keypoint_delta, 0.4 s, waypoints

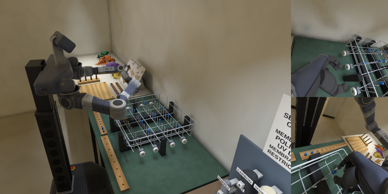R -171 801 1328, 0 100 0, -81 0 59, 11, tips 15 29 124, 15 68 126, 6 43 74, -10 40 66, -21 39 59. L -105 815 1620, 4 47 -88, -86 -43 -27, 46, tips 14 -16 124, 23 -77 125, 6 -78 125, -10 -40 66, -22 -39 59. Base. Camera 986, 0 48 88, 100 0 0

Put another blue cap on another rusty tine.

R427456469503500516512499514t500500500i500498499m500500499r500500500l500500500 L498500500504501500497497498t500500500i500500500m500500500r500500500l500500500 B500500500
